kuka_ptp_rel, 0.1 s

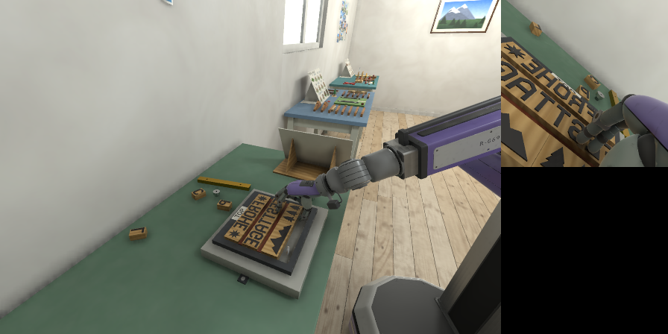R joints -13 71 18 -48 -34 64, 660 64 59, 22 -8 -97, 91 -33 24, 56, tips 15 11 122, 24 81 123, 6 82 123, -9 31 78, -18 33 69. Torso joints 714. Base. Camera 703 656 536, 11 -87 -48, -99 -13 -1

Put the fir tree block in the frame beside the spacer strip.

PTP_REL {A1 -0.18, A2 0.06, A3 -1.3, A4 -0.04, A5 -0.16, A6 0.12}
GRIP(40.8)
SET_thumb({thumb_x -0.5, thumb_y 1.9, thumb_z -0.1})
SET_little({little_x 0.1, little_y -0.1, little_z 0.9})
